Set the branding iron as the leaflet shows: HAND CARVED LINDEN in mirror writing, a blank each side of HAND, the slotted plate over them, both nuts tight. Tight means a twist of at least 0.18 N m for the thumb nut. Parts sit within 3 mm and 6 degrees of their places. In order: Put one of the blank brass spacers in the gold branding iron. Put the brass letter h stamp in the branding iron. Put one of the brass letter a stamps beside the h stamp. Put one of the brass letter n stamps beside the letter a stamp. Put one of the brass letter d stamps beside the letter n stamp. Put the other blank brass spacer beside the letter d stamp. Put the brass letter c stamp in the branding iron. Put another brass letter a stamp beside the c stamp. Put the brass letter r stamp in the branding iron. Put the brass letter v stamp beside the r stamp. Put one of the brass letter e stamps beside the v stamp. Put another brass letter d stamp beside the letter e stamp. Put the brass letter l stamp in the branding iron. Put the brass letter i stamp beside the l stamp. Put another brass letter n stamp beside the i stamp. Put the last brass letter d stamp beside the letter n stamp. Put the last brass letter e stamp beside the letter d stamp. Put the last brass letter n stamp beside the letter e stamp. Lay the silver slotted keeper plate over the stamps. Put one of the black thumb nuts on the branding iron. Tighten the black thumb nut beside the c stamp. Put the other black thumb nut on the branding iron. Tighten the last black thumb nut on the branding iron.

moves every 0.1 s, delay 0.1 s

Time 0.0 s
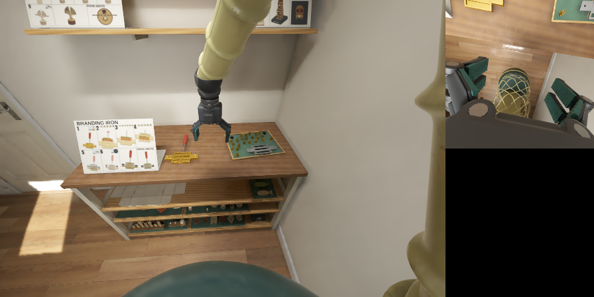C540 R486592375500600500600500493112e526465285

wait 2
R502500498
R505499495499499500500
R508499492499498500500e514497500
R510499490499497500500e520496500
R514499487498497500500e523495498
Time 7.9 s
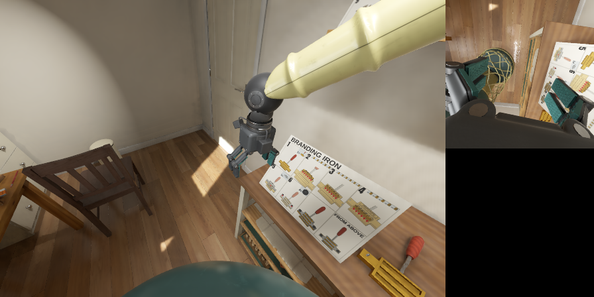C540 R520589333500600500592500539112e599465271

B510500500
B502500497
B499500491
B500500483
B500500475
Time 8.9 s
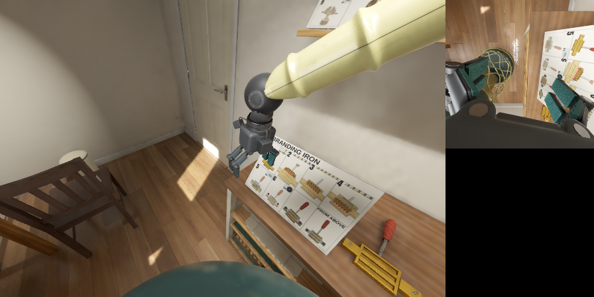C540 R520589333500600500592500539112e599465271

B500500434
B500500430
B500500426
B500500422
B500500419
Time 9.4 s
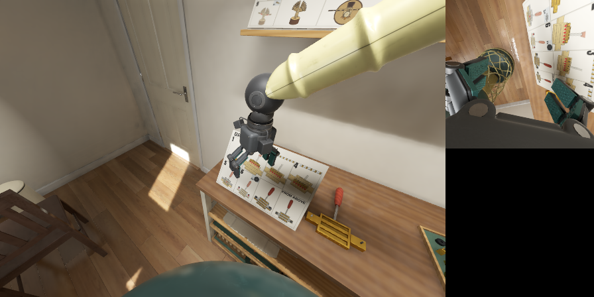C540 R521589333500600500592500539112e600465271

B500500418
B500500417
B500500416
R500500500 B500500417
B500500419
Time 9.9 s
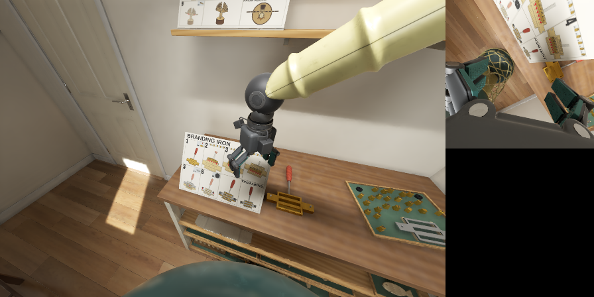C540 R521589333500600500592500539112e600465271

B500500422
B500500424
B500500428
B500500433
B500500438
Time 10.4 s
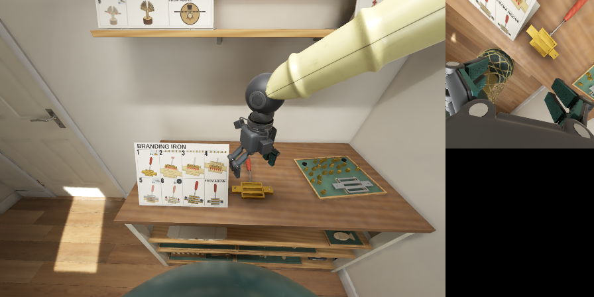C540 R521589333500600500592500539112e600465271

B500500444
R498500500 B500500450
B500500457
B500500464
B500500473
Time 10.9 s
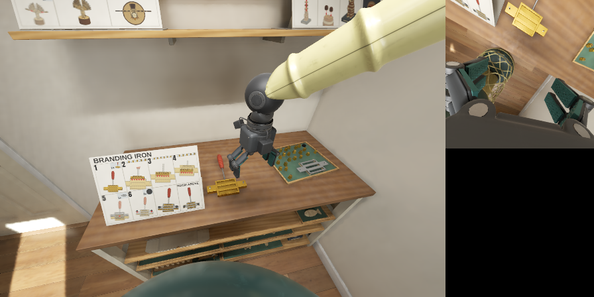C540 R521589333500600500592500539112e599465271

B500500481
B500500488
R498499501
hold
R499500500
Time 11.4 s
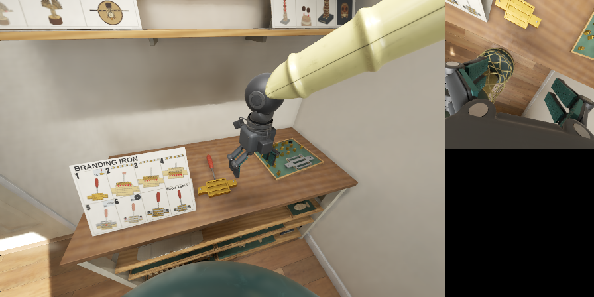C540 R520589333500600500592500539112e599465271

hold
hold
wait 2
R500500501
R501500505500501500500
R502500511499502500500
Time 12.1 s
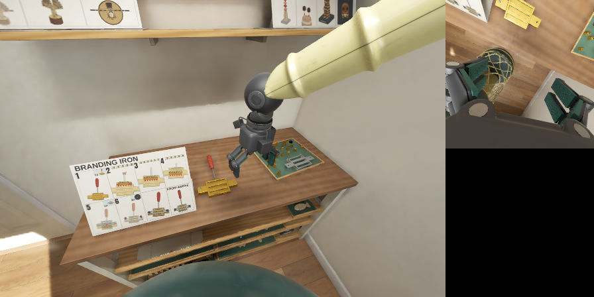C540 R521589333500600500592500539112e599465271

R504500518498503501500
R506501526497504501500
R509502532497505501500
R512504537497505501500
R516506542496506501500
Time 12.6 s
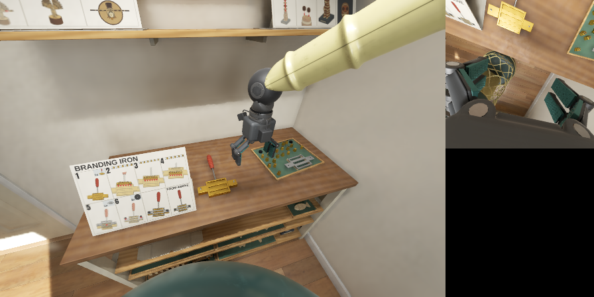C540 R524590346498600495595503532112e600468278

R521508547496508501500
R526511550495509500500
R530515552495509500500
R534518552495509500500
R540521551495509500500
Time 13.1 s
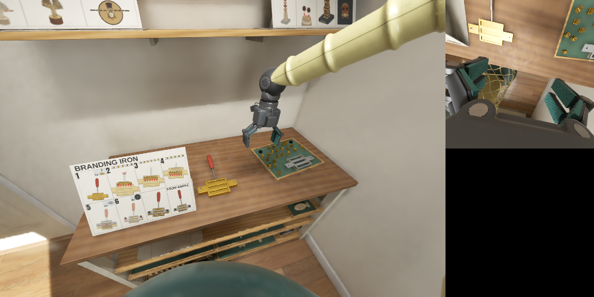C540 R537596373495599486598507517112e602477295

R544523549495509499500
R546526546495509498500
R547527542496508498500
R549528538496508498500
R549528533496508498500e502528526
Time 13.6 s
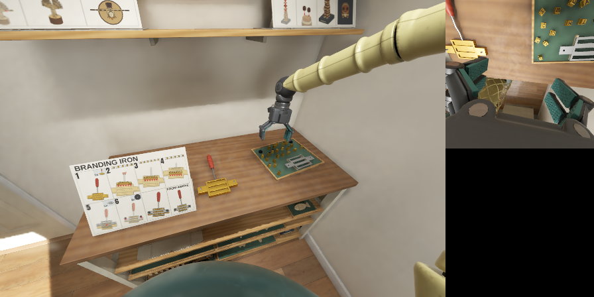C540 R562609398493597476600507500112e605492312

R547527529496507498500e500527524
R544525525496506497500e501525521
R541522520497506497500e502524519
R536520516498505498500e501521515
R531517512498504498500
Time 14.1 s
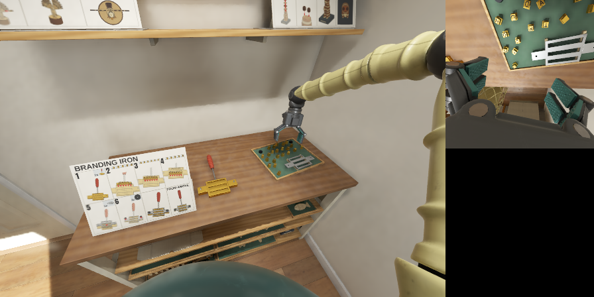C540 R586623412493595469599503487112e606508325

R525514509498503498500
R519510506499502498500
R513507504499501498500
R507503502
hold
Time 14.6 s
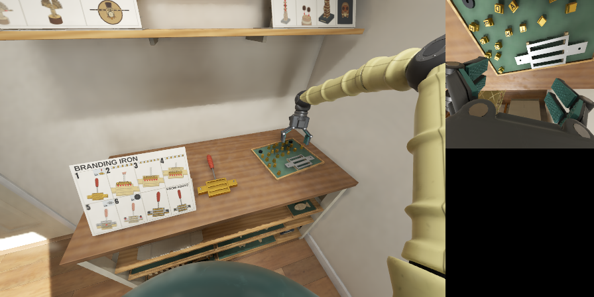C540 R597629416494594466598500483112e607516330

hold
hold
hold
R493497497501498500500
R485496493501495500494
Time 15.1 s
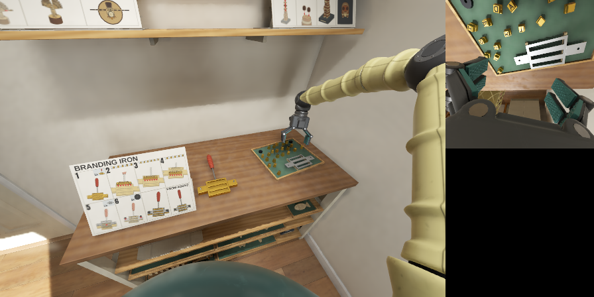C540 R597629416494594466599500483112e607516330

R470499486502488500500
R456505481503481500500
R447509477505475500500
R444511475506470500500e481480495
R445510475506466501500e484483495
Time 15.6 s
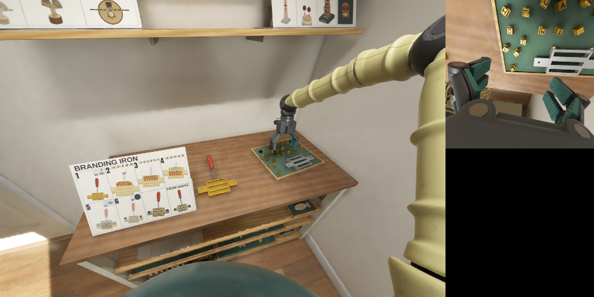C540 R577631406505596472599500516106e600507328

R447509476505465502500e485486496
R449509477505465503500
R451510477505465504500
R452509477504465505500
R452509478503466506500e496499501
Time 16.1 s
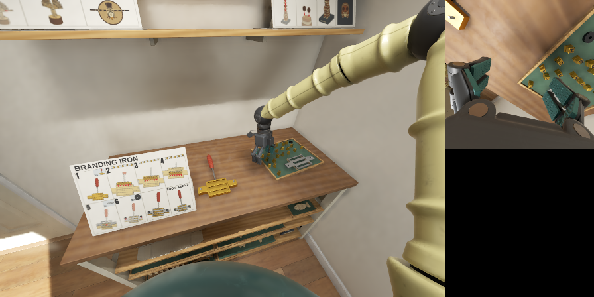C540 R549637393514598489567499574106e591500326

R452509478503466506500e498503503
R450510477502465506500e497505505
R447510476501465507500e494508508
R446511476500467507500e491510511
R449511477500472506500e489511513
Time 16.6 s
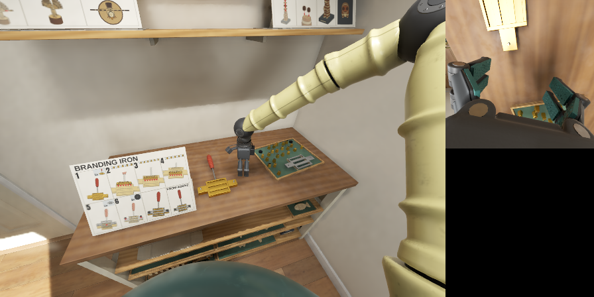C540 R521642381507600500508500600106e587501328

R453510479500477505500e487512513
R461508483499483503500e486510511
R470508486499488502500e487509510
R483509493500494502500
R495511498
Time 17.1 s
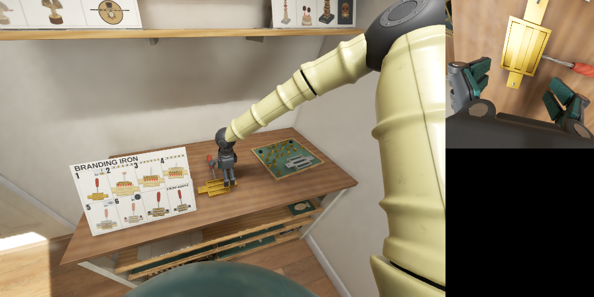C540 R500647371501600501472500596106e579506334

R500508500
hold
hold
hold
hold
hold
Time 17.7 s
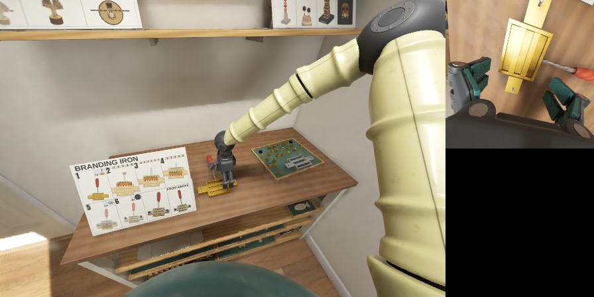C540 R500650371500600501472499596106e578507336

hold
R500506498
R500514497499500500500
R499521497
R499523499
R499521499
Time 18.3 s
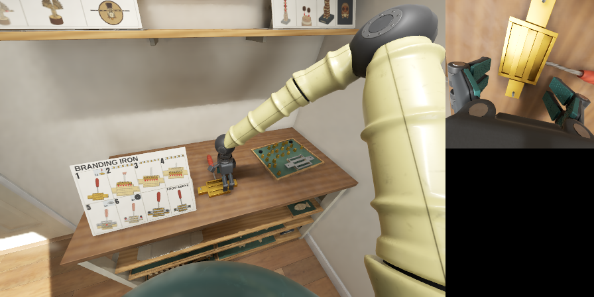C540 R500655370500600500472500596106e576510338

R500517500e495511507
R500513500
R500508500
R500503500
hold
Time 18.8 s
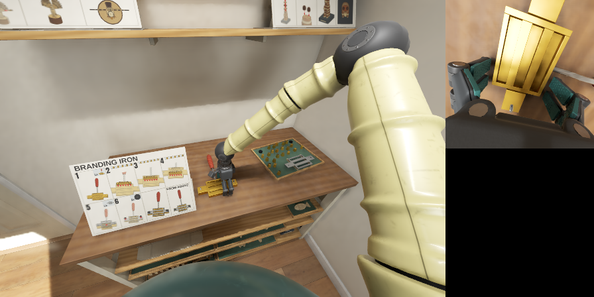C540 R499664370500600500472500596106e572514341

hold
R500500500500500500470
hold
hold
hold
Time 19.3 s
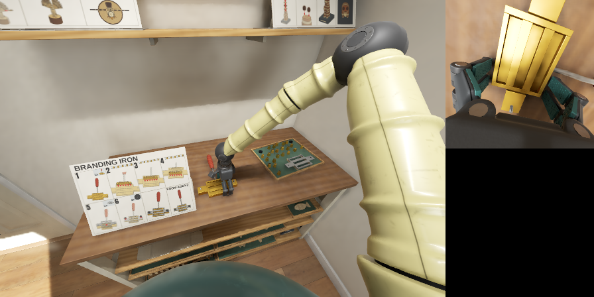C540 R500664370500600500472500596096e572515341

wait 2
R500500500
R504500501
R509500502
R516500504
R523500506
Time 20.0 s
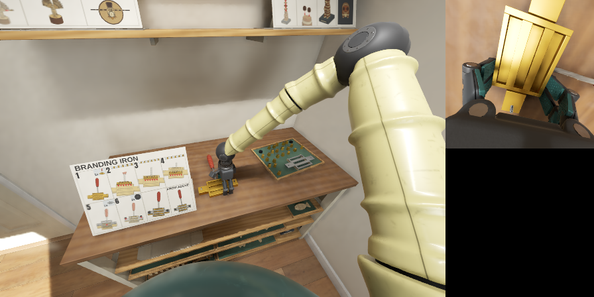C540 R501664370499600500471500596090e574515341

R528499508
R531499508e525501495
R528499508
R525499507
R519498506
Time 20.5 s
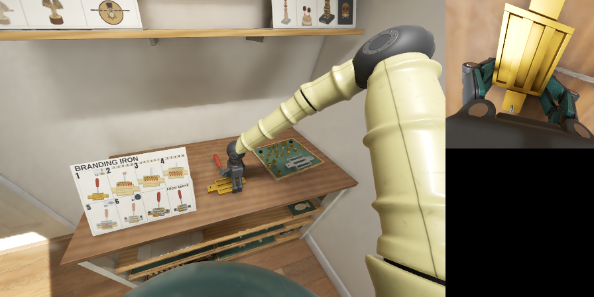C540 R513664374499600500471500596090e585516339

R513498504
R507498502
R504498501500501499516
hold
hold
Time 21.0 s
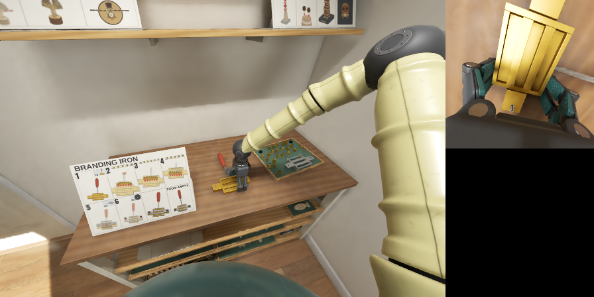C540 R518664375499600500471500596091e589516338

hold
hold
R499496500
R499491500
R500484500
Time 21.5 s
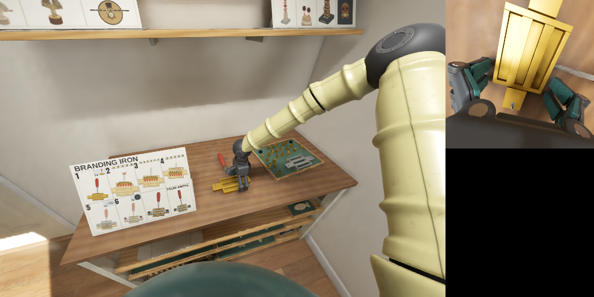C540 R519663375500600500472500596106e589515338

R500480499
R500478499e510490490
R500478500e510491490
R500483501e507493492
R499489500e504495495
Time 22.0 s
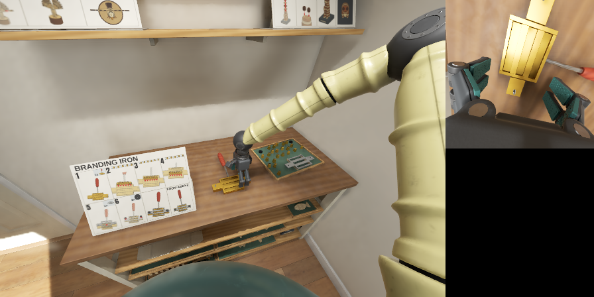C540 R519652375500600500472500596106e592510333

R499494500
hold
hold
hold
hold
R505494503
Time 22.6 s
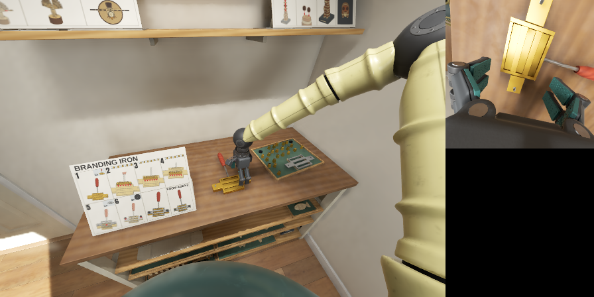C540 R519650375500600500472500596106e593508332

R512489508500500501460
R526489517499500503460
R538493525498500505460
R547496532498500507460e555527488
R552497535498499508460e556532487
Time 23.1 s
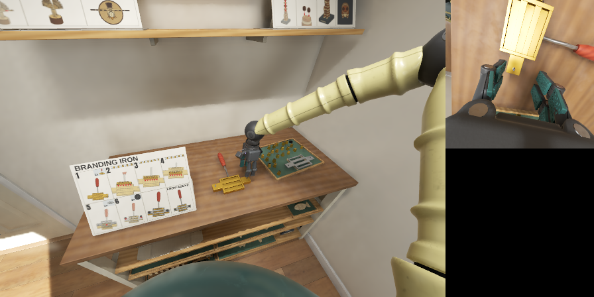C540 R532645384495600498472501596057e606511328

R554497535498499508470e553534486
R554497535498499509500
R554497536497499510500
R554498536497499510500
R553498536497500510500e526536493
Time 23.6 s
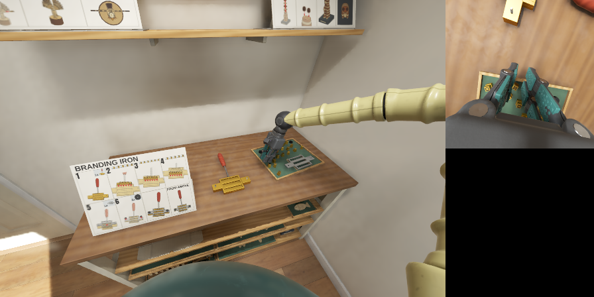C540 R561644404477597492470500595019e633530321

R553498536497500510500e520536497
R554499536497499510500e513534501
R554499536498499509500e505532508
R553501536498499509500e498531512
R551501535498500508500e491531519
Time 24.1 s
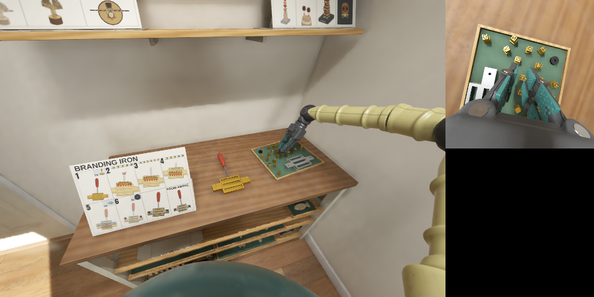C540 R591643423460590486468500595019e642549320

R547503533498500506500e485531522
R541505530498499505500e480532523
R532508524499500503500
R522511517500500502500
R510512509
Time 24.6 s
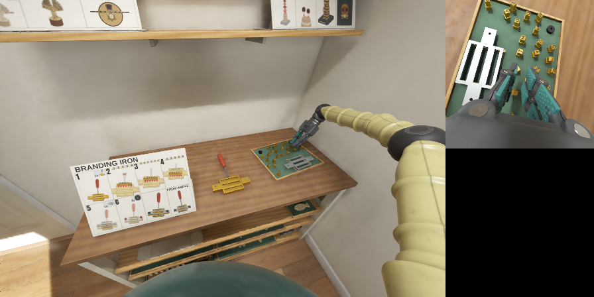C540 R614647439450585483468500595019e634567331

R501511503
R497506500
R498502500
hold
hold
hold
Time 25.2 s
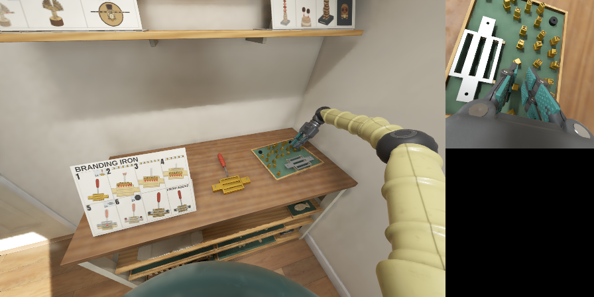C540 R616651440449585483467500595019e631572334

hold
hold
R499499500
hold
R499498500
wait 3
R498507499499499500500
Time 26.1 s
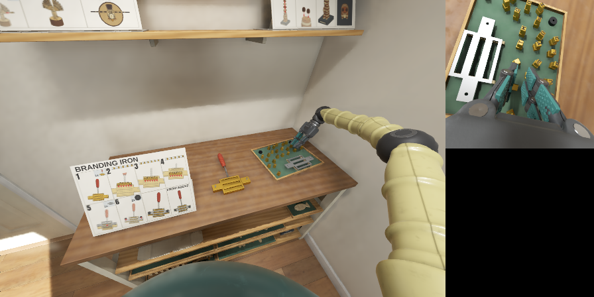C540 R616650441450585483467500595019e631571334

R498514499499497500500
R498516500
R499511500
R500505499
R500500499500500499481
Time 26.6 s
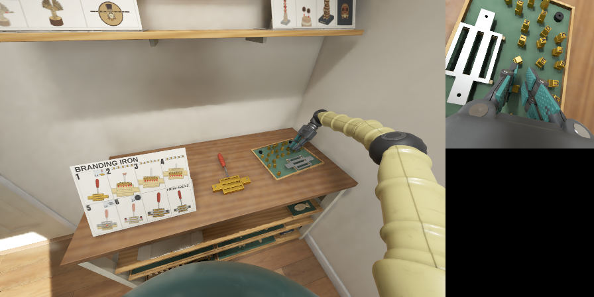C540 R615656440450584481465501594019e628575336

R499499500
hold
hold
R500498499
R499490499
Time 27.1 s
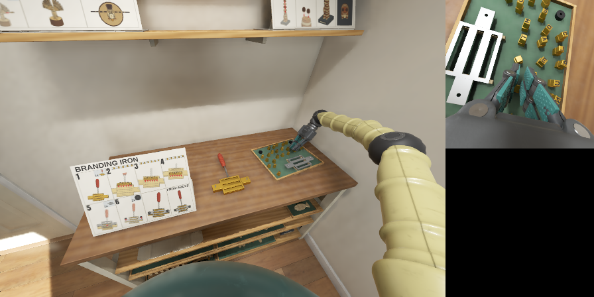C540 R615657440451585481465501594012e628575336

R497481499
R488473493501500500500
R476471486501500501500
R463476478502501501500e525471476
R452485472502501501500e525474474
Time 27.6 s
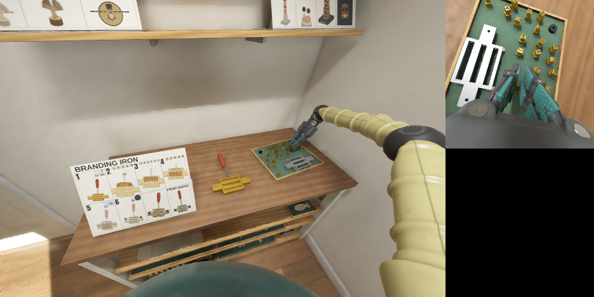C540 R610647437450585482465500594012e633566332

R446491468502500501500e522478475
R445493468502500502500e517482480
R445497468502501502500e513485483
R445498468502501502500e510487486
R445499468503501502500e507488489
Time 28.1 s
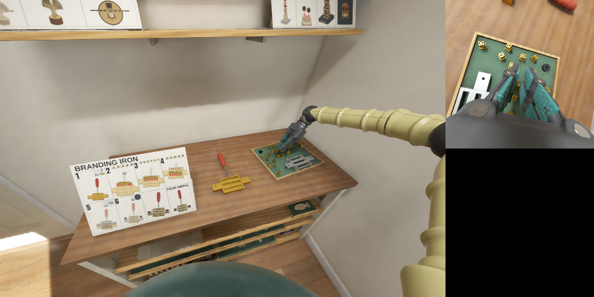C540 R582641421449585486466495594012e644553320

R445499468503501502500e505489491
R445499468503501501500e501489495
R444499468503501501500e498489498
R444500468502501502500
R445501468502501502500
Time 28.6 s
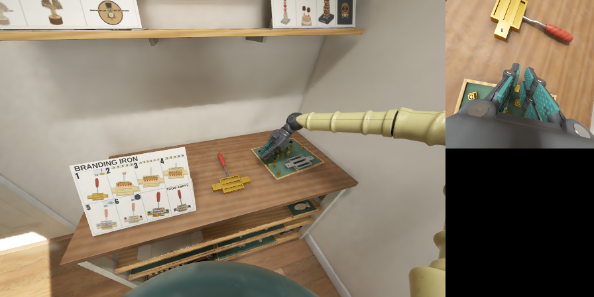C540 R553641404447585492468489594012e645546316

R445502468503501501500
R446502469503500501500
R450502471502500501500
R455503474501501501500
R464505480
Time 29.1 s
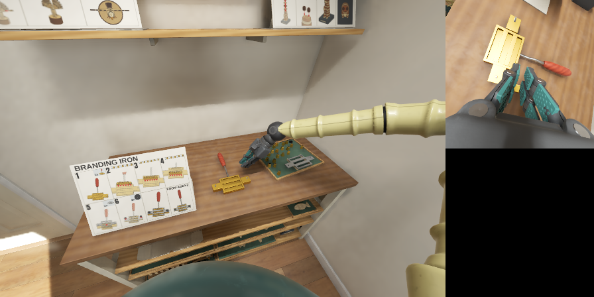C540 R525642387446584496470484594012e637538320

R473508485501500501500e485497511
R485511492e492503508
R495511497e496505506
R500507499500500500500e499504503
Re500502501
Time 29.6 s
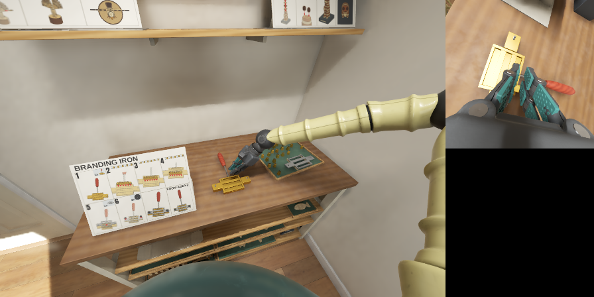C540 R512646380445583498470483594012e630536325

hold
R499499500
hold
hold
hold
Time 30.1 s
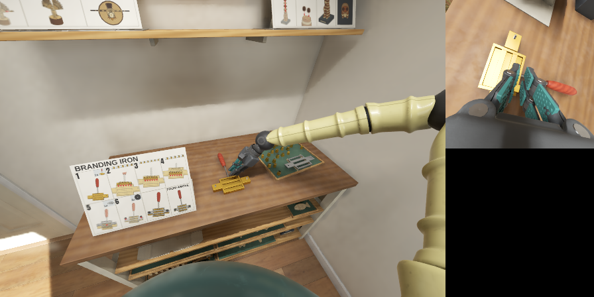C540 R512647380445583498470483594012e630536326

R500503500
R499508499
R499510499
R500510500
R500509500
R500508500
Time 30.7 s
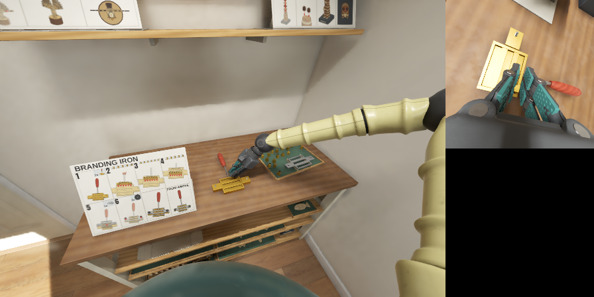C540 R512651380445583498470483594012e630538327

R501505499
R503502498
R502503500495499498500
R501503504489499496500
R499504505488500496500
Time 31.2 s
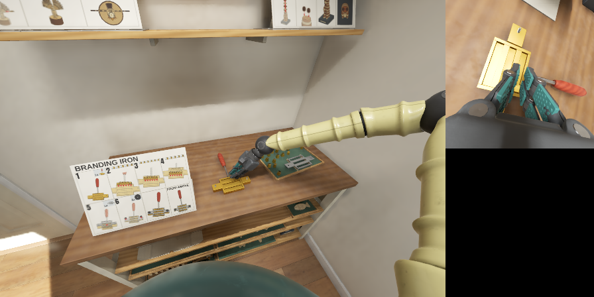C540 R513654380446584496470485594012e629540328

R499503503491501497500
R499501502
R500501501499500500500
hold
hold
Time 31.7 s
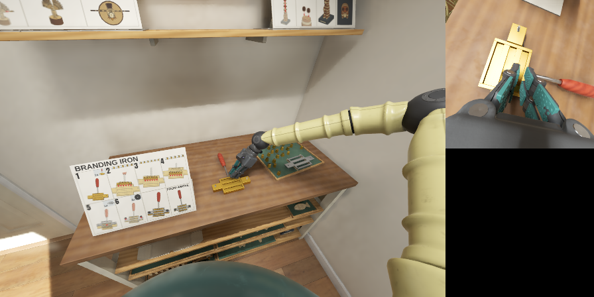C540 R513655382449585484470500595012e626543332

R500500500
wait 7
R500500500500500500514
R500500500500500500507
hold
hold
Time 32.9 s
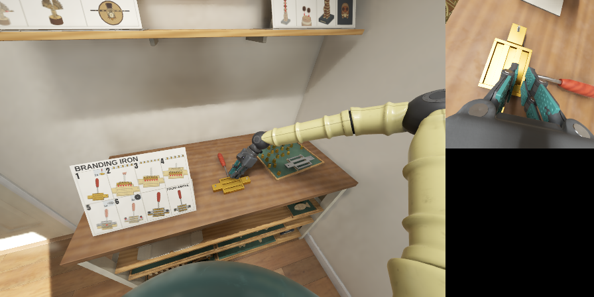C540 R513655382449585484470500595020e626543332

R499497500
R500487500
R505480502500500499540
R522482510501500496540
R539490519502500493540
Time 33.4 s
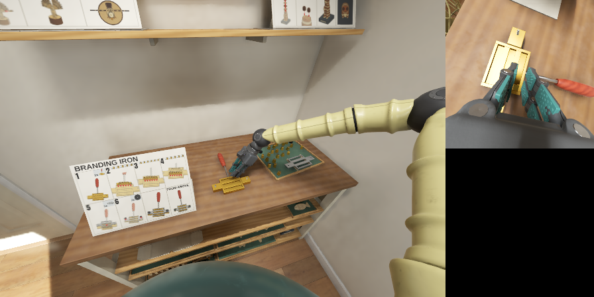C540 R514650382450585484470500595023e627540330

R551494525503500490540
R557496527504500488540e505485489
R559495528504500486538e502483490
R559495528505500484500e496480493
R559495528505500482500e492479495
